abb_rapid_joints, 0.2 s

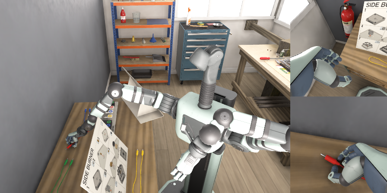R joints 123 45 -19 81 5 13 38, 497 -631 858, 45 8 -89, 18 -98 1, 10, tips 15 24 90, 15 56 91, 6 37 62, -9 34 55. L joints 148 39 74 116 66 -29 16, 409 82 1170, -22 -44 -87, -94 -12 31, 44, tips 12 -11 104, 17 -67 105, 3 -68 105, -11 -68 102. Torso joints 721. Base. Camera 881 337 1839, -63 -55 -55, -66 75 -1
T_ROB_R: MoveAbsJ [123.3,44.8,-19.0,80.9,4.5,13.1,38.0], vmax, fine, tool0;
T_ROB_R: g_MoveTo 9.9;
T_ROB_R: Set_thumb [14.7,23.8,89.9];
T_ROB_R: Set_index [14.9,55.6,91.4];
T_ROB_R: Set_middle [5.7,37.0,61.8];
T_ROB_R: Set_ring [-8.6,33.6,55.1];
T_ROB_L: MoveAbsJ [148.1,38.9,74.3,116.1,66.2,-29.3,15.5], vmax, fine, tool0;
T_ROB_L: g_MoveTo 43.5;
T_ROB_L: Set_thumb [12.4,-11.3,103.9];
T_ROB_L: Set_index [17.2,-67.2,105.0];
T_ROB_L: Set_middle [3.3,-67.6,104.9];
T_ROB_L: Set_ring [-10.7,-68.1,102.0];
Set_torso [721.4];
Set_base [0.0,0.0,0.0];

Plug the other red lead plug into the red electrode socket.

T_ROB_R: MoveAbsJ [122.8,44.9,-18.8,80.7,4.5,13.0,38.0], vmax, fine, tool0;
T_ROB_R: g_MoveTo 7.4;
T_ROB_R: Set_thumb [14.7,26.3,90.9];
T_ROB_R: Set_index [14.9,52.6,91.8];
T_ROB_R: Set_middle [5.7,37.0,61.9];
T_ROB_R: Set_ring [-8.6,33.5,55.1];
T_ROB_L: MoveAbsJ [148.0,38.7,74.2,115.9,66.2,-29.3,15.4], vmax, fine, tool0;
T_ROB_L: g_MoveTo 44.0;
T_ROB_L: Set_thumb [12.5,-11.4,104.0];
T_ROB_L: Set_index [17.0,-67.1,105.0];
T_ROB_L: Set_middle [3.3,-67.7,104.8];
T_ROB_L: Set_ring [-10.3,-68.0,102.1];
Set_base [-0.1,-0.1,0.0];
